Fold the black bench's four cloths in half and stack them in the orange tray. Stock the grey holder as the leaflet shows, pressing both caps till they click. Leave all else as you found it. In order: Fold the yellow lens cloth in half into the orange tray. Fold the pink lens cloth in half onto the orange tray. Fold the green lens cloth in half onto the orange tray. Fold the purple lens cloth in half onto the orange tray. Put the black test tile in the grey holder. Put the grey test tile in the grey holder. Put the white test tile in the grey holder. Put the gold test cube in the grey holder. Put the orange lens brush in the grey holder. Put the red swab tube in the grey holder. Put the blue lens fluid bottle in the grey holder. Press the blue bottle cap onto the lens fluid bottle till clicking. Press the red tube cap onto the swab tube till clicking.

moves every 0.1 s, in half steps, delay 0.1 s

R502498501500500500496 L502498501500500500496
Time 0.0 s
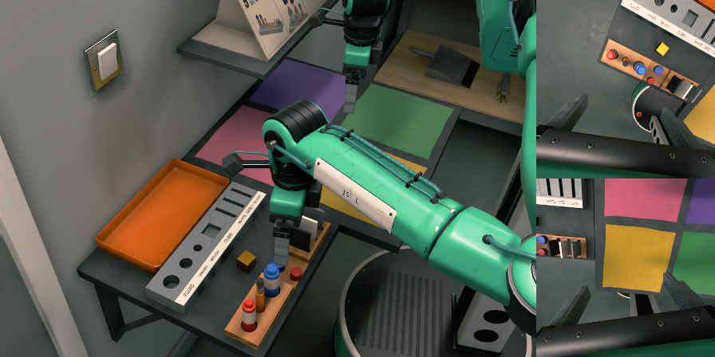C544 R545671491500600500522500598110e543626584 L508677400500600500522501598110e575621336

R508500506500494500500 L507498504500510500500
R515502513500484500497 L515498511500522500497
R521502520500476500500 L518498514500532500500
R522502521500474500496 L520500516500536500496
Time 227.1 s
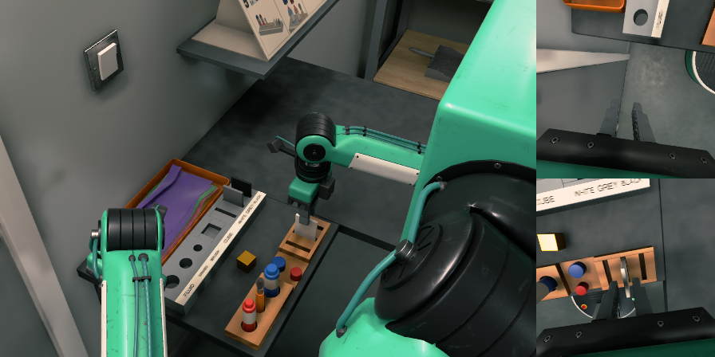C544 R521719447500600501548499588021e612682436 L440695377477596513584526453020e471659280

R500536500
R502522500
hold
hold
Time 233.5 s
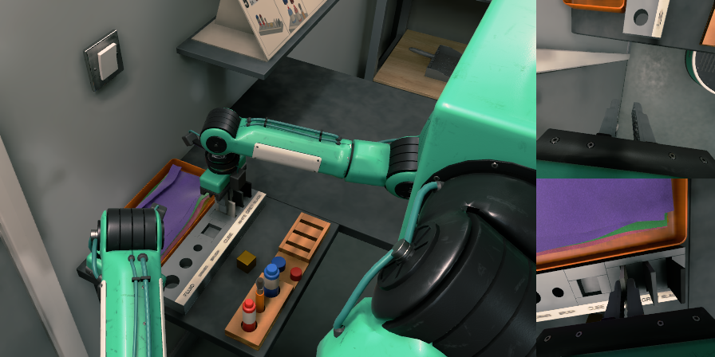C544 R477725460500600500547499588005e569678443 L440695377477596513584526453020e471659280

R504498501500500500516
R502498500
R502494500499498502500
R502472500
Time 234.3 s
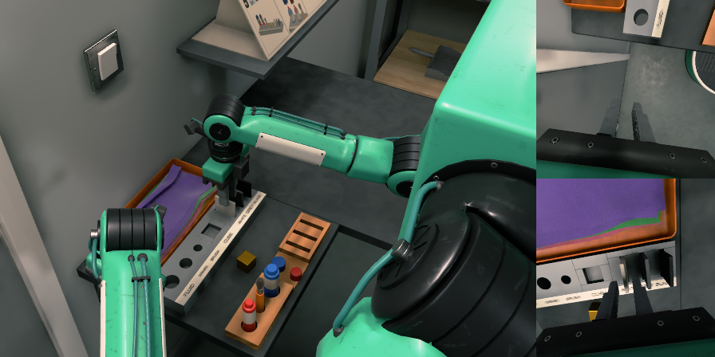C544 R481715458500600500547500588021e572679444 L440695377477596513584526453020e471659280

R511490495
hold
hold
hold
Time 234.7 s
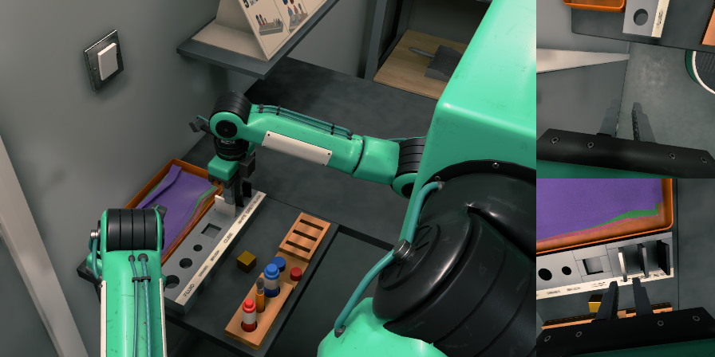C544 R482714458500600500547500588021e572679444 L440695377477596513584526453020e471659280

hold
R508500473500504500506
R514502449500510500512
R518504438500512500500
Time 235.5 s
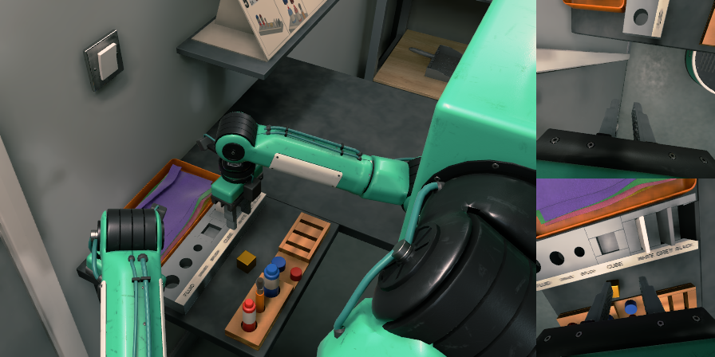C544 R486715442500600500556500583044e576682434 L440695377477596513584526453020e471659280

R515528453500508500503
R514534457500508500500
R513534460500508500500
R510532475
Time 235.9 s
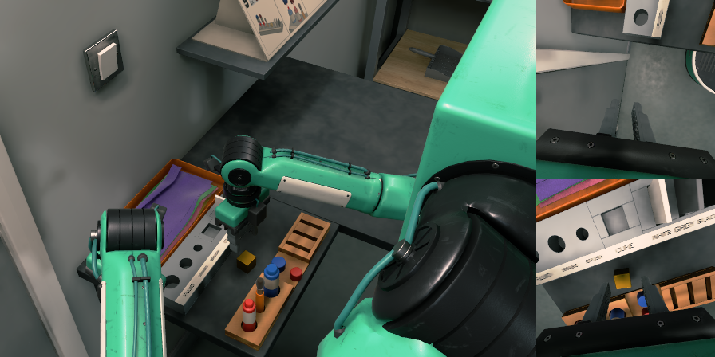C544 R489722431500600500562500579046e580684425 L440695377477596513584526453020e471659280

R506530490
R502530500
R502530501
R502528501
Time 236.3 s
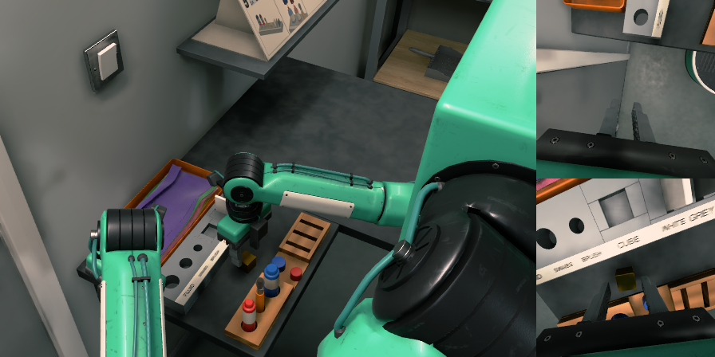C544 R489728429500600500562500578046e581685424 L440695377477596513584526453020e471659280

R502526501
R502516500
hold
hold
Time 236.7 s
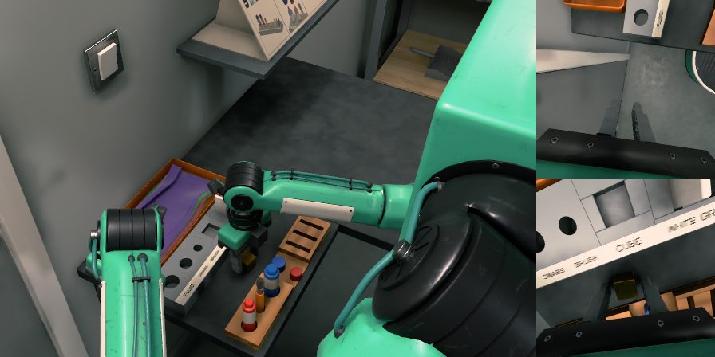C544 R489733429500600500562500578046e582685424 L440695377477596513584526453020e471659280

hold
R502498501500500500460
R502498501500500500460
R502498501500500500460
R500500500500500500471
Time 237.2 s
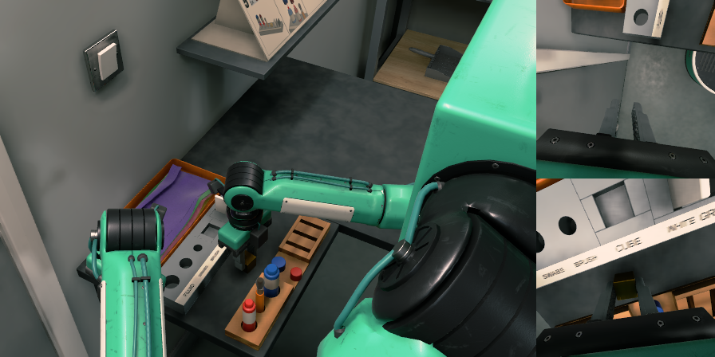C544 R489733430501600500562499578029e582685424 L440695377477596513584526453020e471659280

hold
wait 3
R500486500
R500472500
R500464502
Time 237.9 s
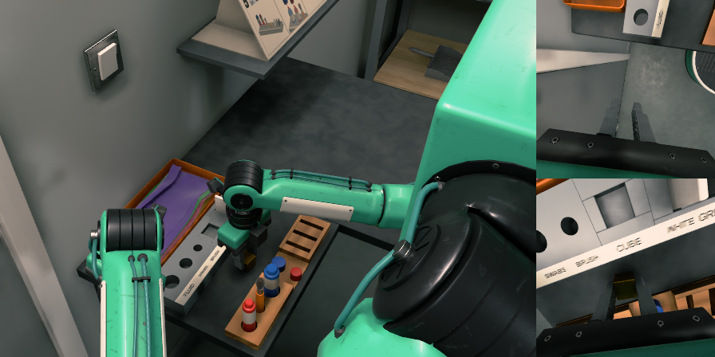C544 R489730430501600500562500578029e581685424 L440695377477596513584526453020e471659280

R499462504499498502500
R487456515500494500500
R476452528500488500500
R464468538500486500500
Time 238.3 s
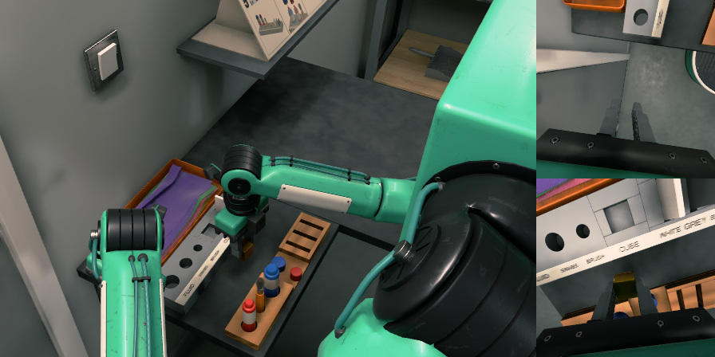C544 R486721433500600500559500581029e578684427 L440695377477596513584526453020e471659280

R459488541500486500500
R457496543500486500500
R459498541500486500500
R467500533500490502500
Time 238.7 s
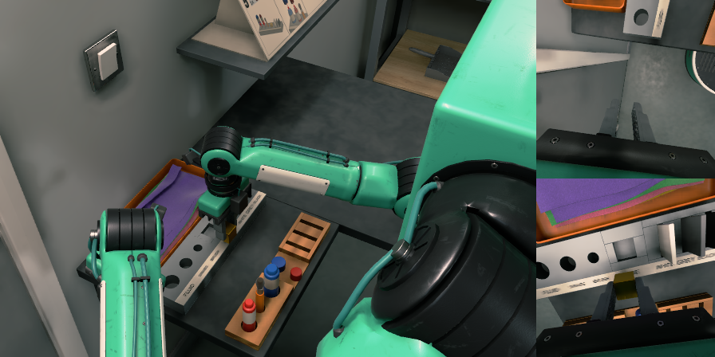C544 R478720440500600500551500586029e571681432 L440695377477596513584526453020e471659280

R473504523
R476506518500498500500
R477506516500498500500
R486504510
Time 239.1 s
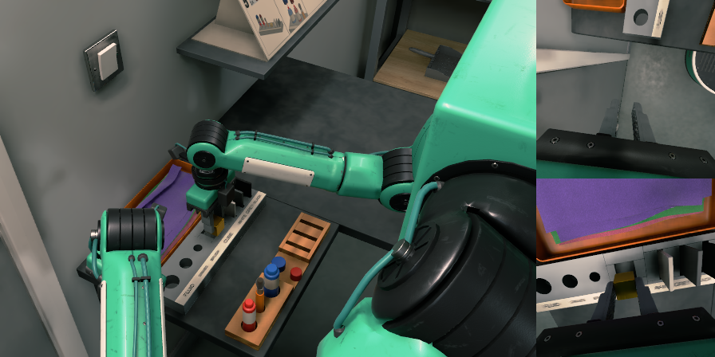C544 R471722446500600500547500588029e563678436 L440695377477596513584526453020e471659280

hold
hold
hold
hold
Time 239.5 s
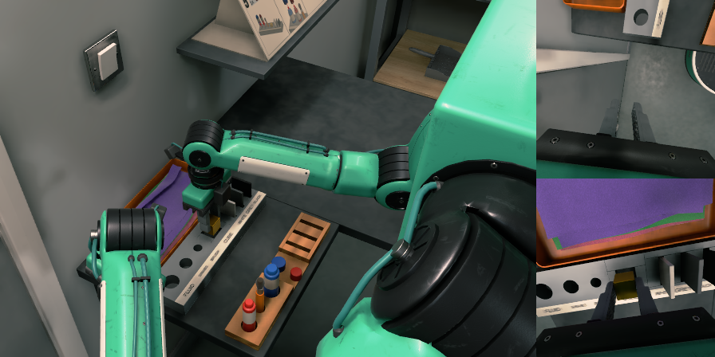C544 R470722446500600500547500588029e563678436 L440695377477596513584526453020e471659280

R502498501
R503502503
R503506505
R503508503
R502508501
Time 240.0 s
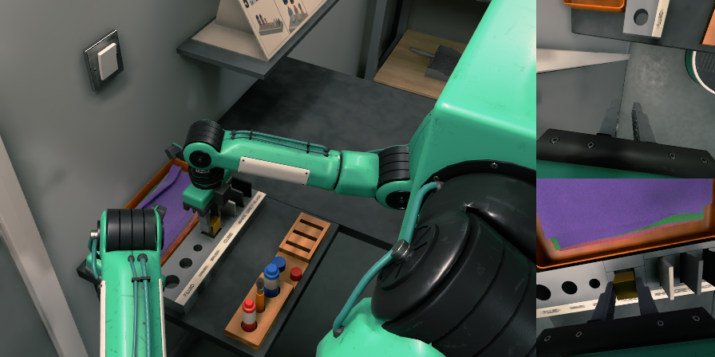C544 R470723447500600500547500588029e563678437 L440695377477596513584526453020e471659280

R502508500
R502506500
R502506500
R502506500
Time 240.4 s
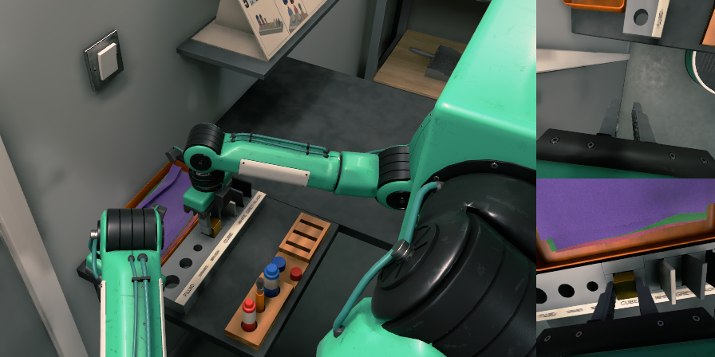C544 R470725447500600500547500588029e563678436 L440695377477596513584526453020e471659280

R502508500
R502508500
R502508500
R502506500
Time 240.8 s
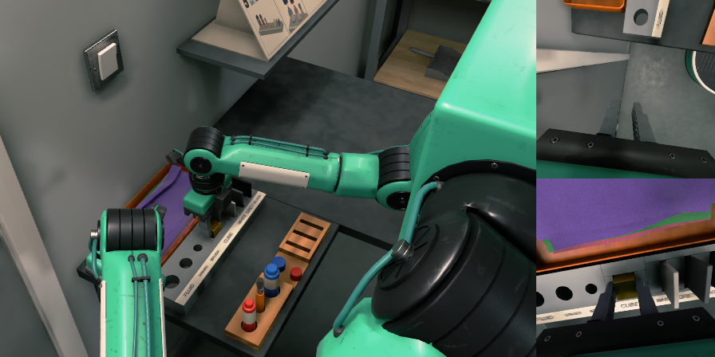C544 R470727447500600500547500588029e563678436 L440695377477596513584526453020e471659280

R502498500
hold
hold
hold
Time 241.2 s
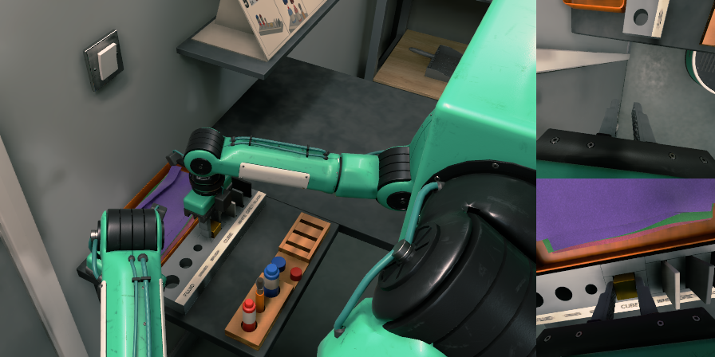C544 R470727447500600500547500588029e563678436 L440695377477596513584526453020e471659280

hold
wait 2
R502498501500500500512
hold
R502494501
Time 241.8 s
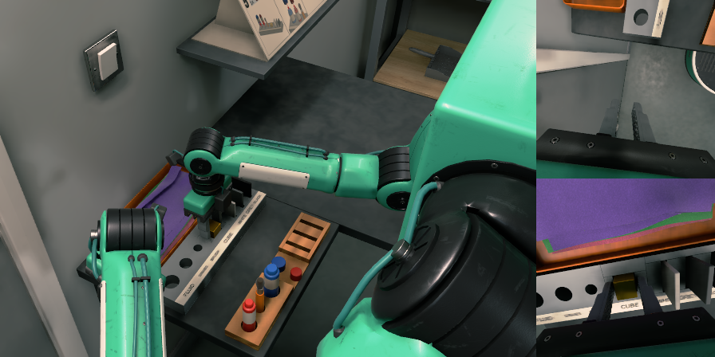C544 R470727447500600500547500588042e563678436 L440695377477596513584526453020e471659280

R502474500
R503450497498498500500
R507434488498492500500
R512434481500486500500
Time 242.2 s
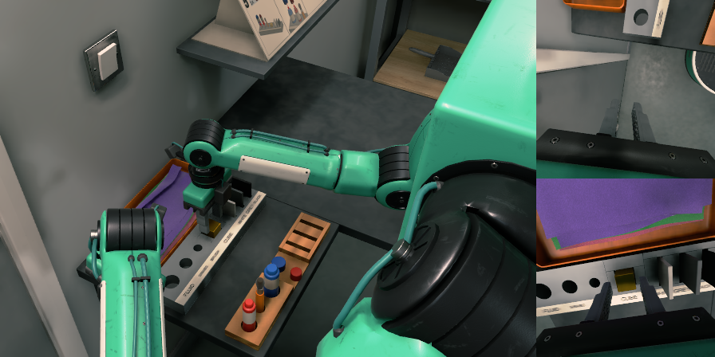C544 R471719446500600499545501589041e563678437 L440695377477596513584526453020e471659280

R510456483500488500500
hold
hold
hold
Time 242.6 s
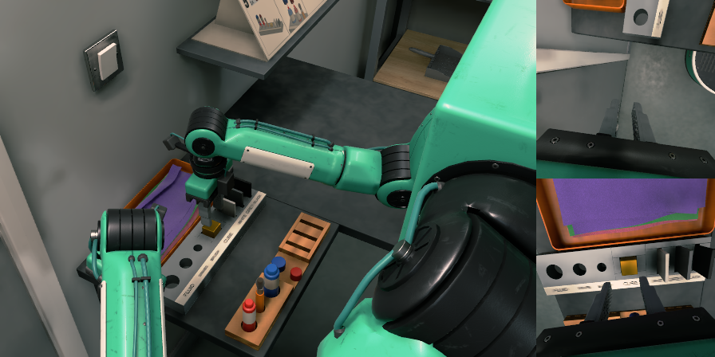C544 R472713444500600499541501591041e563678437 L440695377477596513584526453020e471659280

R509494487500486500500
R516488473500474500497
R521486468500468500500
R521486468500466500500
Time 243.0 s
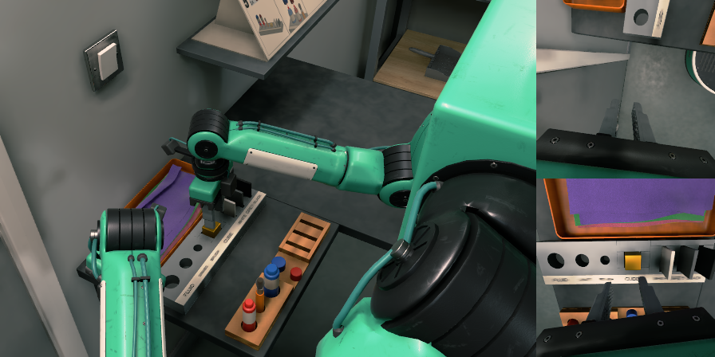C544 R474712440500600500529500596038e564678438 L440695377477596513584526453020e471659280

R520488471500466500500
R519488469500466500500
R519486469500466500500
R521486468500468500500
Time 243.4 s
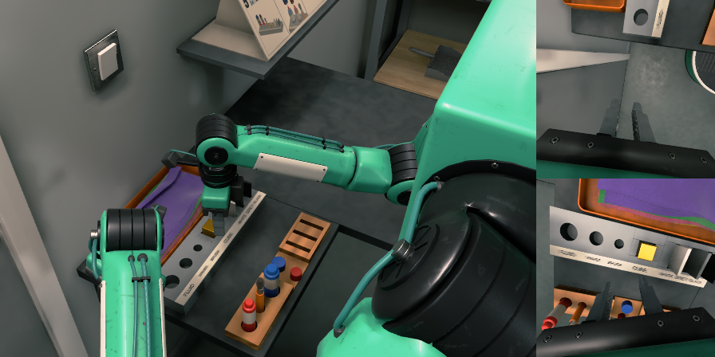C544 R477710434500600500505500600038e567679440 L440695377477596513584526453020e471659280

R521488468498468500500
R521488468498466499497
R520486471500466498500
R519486469500466500500
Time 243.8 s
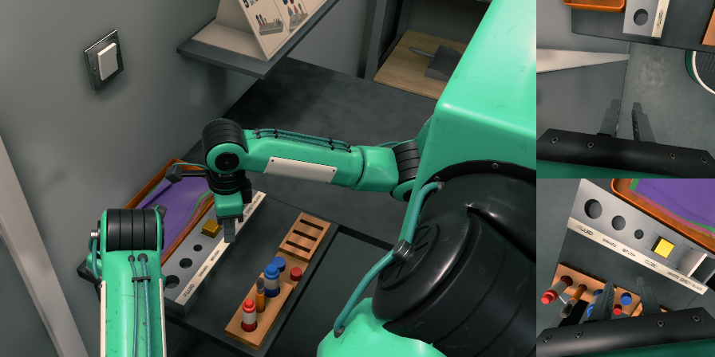C544 R482707426500600500477500597035e570679442 L440695377477596513584526453020e471659280

R523492468500466500500
R525496467500466500500
R524500465500466500500
R524500465498466500500
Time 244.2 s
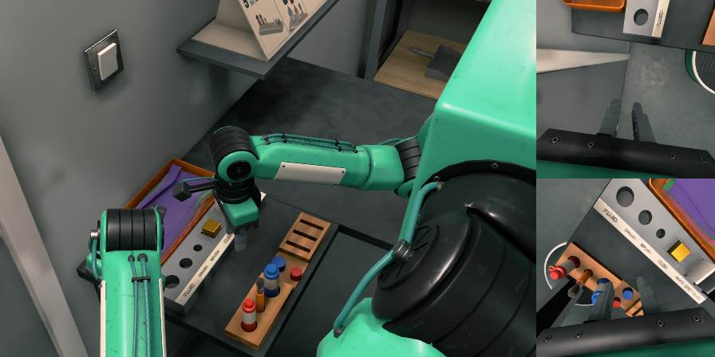C544 R485706420500600500457500590035e571679444 L440695377477596513584526453020e471659280

R525498467498466500500
R525498467500466500500
R524500465500464500500
R524498465500464500500
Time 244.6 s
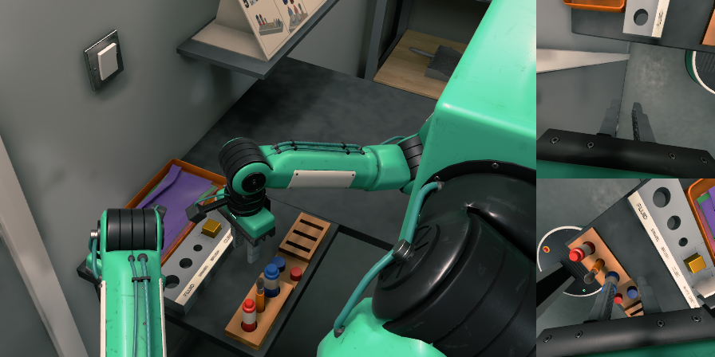C544 R490706413500600500436500576035e573678446 L440695377477596513584526453020e471659280

R525498467500466498500
R524498465500466498500
R524498465498466500500
R523498468498468500500
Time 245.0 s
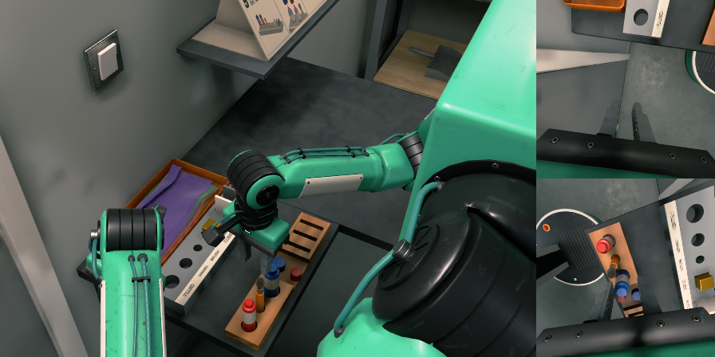C544 R495706405500600500416500555035e574678448 L440695377477596513584526453020e471659280

R516498482500480500500
R507500494500492500500
hold
hold
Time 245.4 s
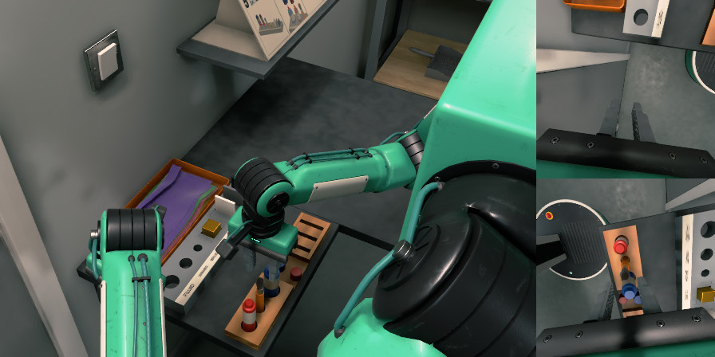C544 R497706402500600500412500547035e574678449 L440695377477596513584526453020e471659280

R499518494
R497536488
R498544490
R501544498
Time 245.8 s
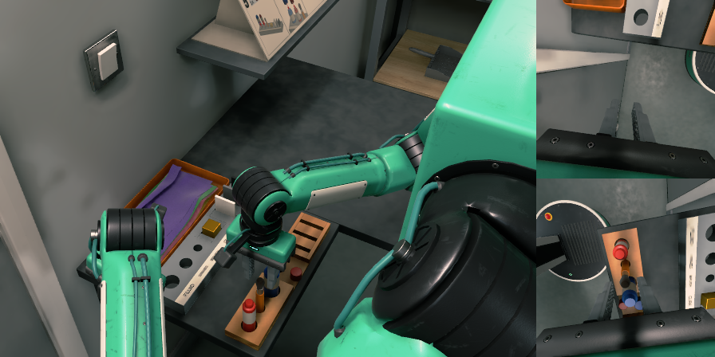C544 R496711401500600500412500547035e574678448 L440695377477596513584526453020e471659280

R502542500
R504542501
R502542501
R502540501
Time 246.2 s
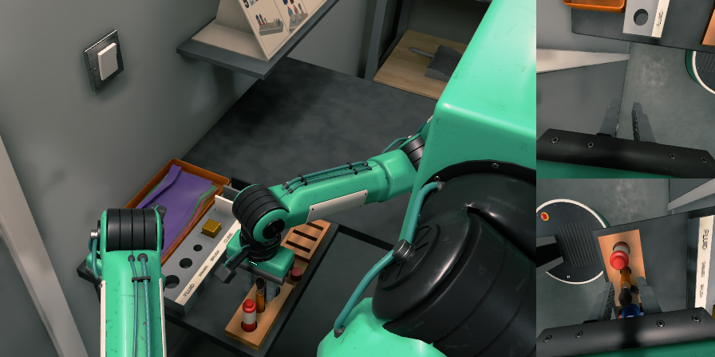C544 R496720401500600500412500547035e576679447 L440695377477596513584526453020e471659280

R502524500
hold
hold
hold
R502498501500500500465
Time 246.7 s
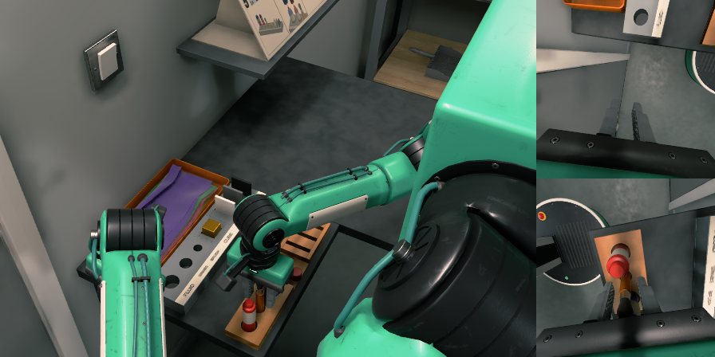C544 R496724400500600500412500547035e577679447 L440695377477596513584526453020e471659280

hold
hold
hold
hold
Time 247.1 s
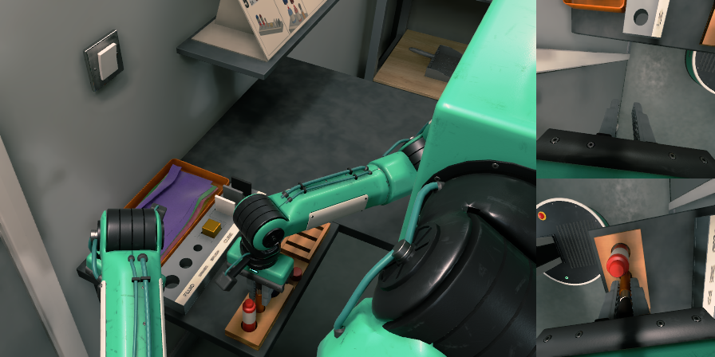C544 R496724401500600500412500547016e577679447 L440695377477596513584526453020e471659280

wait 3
R502490500
R502480500
R502474500
R502472500
R499462502
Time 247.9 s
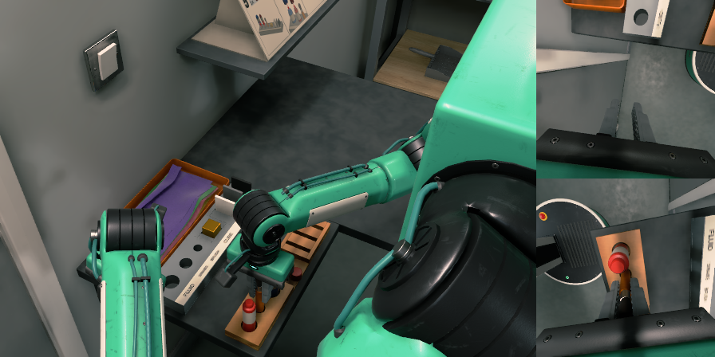C544 R496721401500600500412500547016e576679448 L440695377477596513584526453020e471659280

R491456506
R470464520
R450480533
R440488539
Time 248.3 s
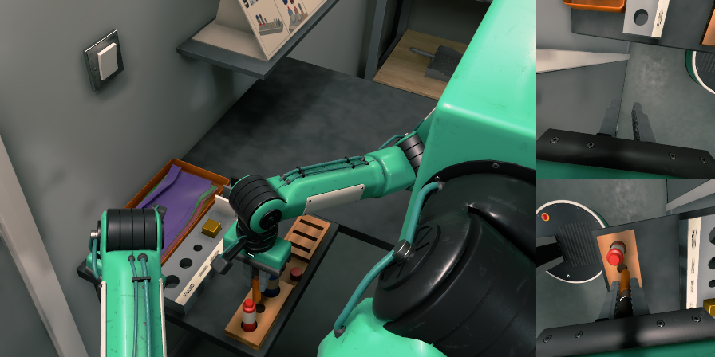C544 R492713403500600500412500547016e570677449 L440695377477596513584526453020e471659280

R440490541
R448492548
R458496556
R462500563
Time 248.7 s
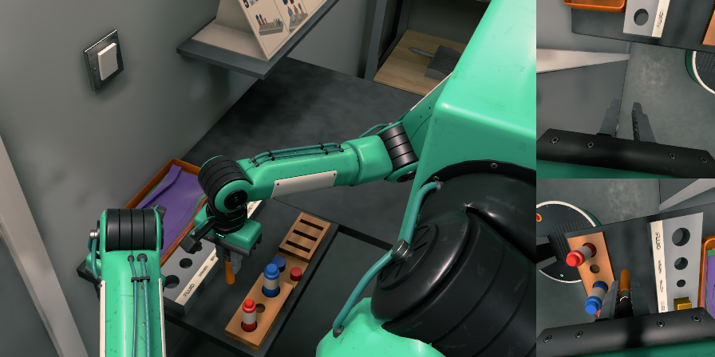C544 R480712413500600500412501547016e563673452 L440695377477596513584526453020e471659280

R464500562
R463498560
R463500558
R466504547
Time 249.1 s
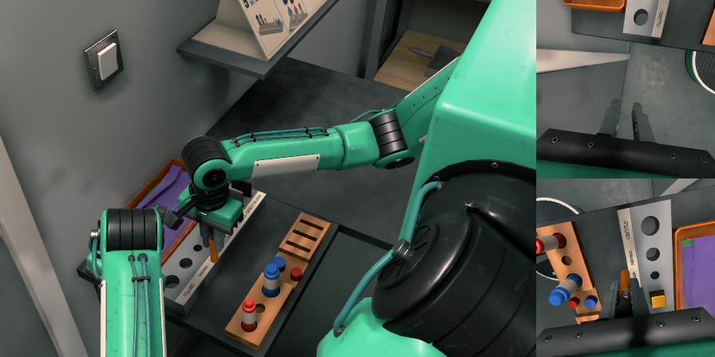C544 R472712426500600499412501547016e558669457 L440695377477596513584526453020e471659280

R472508536
R474510529
R476508527
R483504516
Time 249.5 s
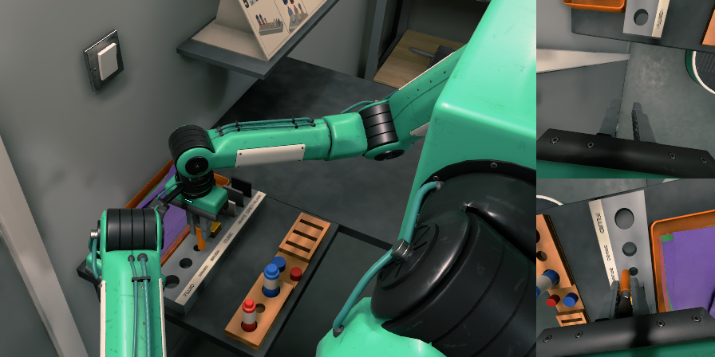C544 R465715433500600500412500547016e554666458 L440695377477596513584526453020e471659280

hold
R502498500
hold
hold
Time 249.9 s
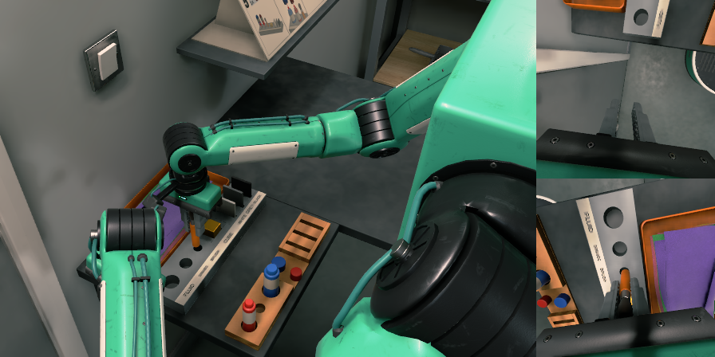C544 R464715435500600500412500547016e554666458 L440695377477596513584526453020e471659280

hold
R502500500
R504504499
R506508499
R506510499
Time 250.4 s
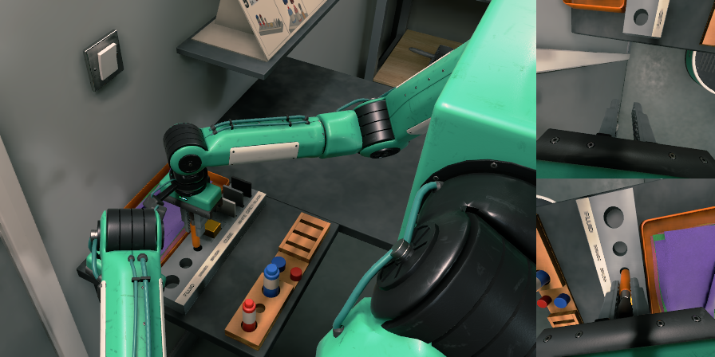C544 R464716434500600500412500547016e554666458 L440695377477596513584526453020e471659280

R504512499
R502512500
R502510500
R502508500
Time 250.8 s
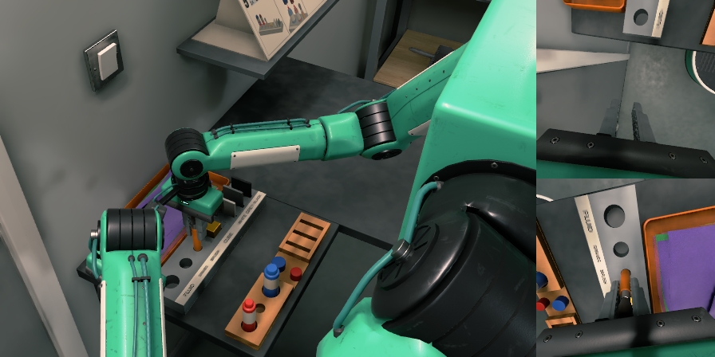C544 R464719434500600500412500547016e555667458 L440695377477596513584526453020e471659280

R502510500
R502510501
R502510501
R502510501
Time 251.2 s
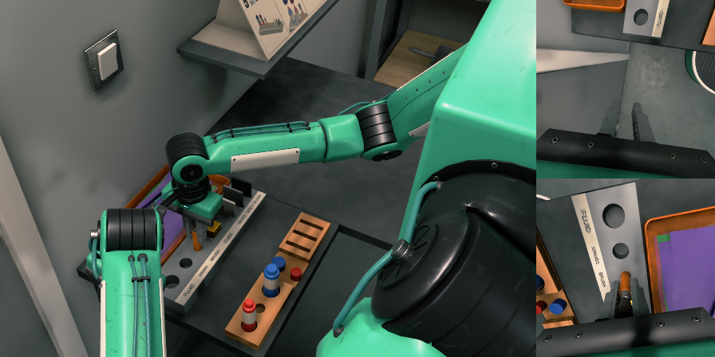C544 R464721434500600500412500547016e555667457 L440695377477596513584526453020e471659280

R502510500
R502510500
R502510500
R502510500
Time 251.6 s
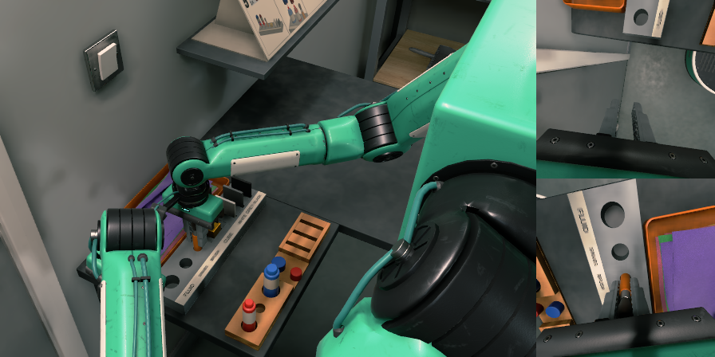C544 R464724434500600500412500547016e555668457 L440695377477596513584526453020e471659280

R502510500
R502510501
R502498500
hold
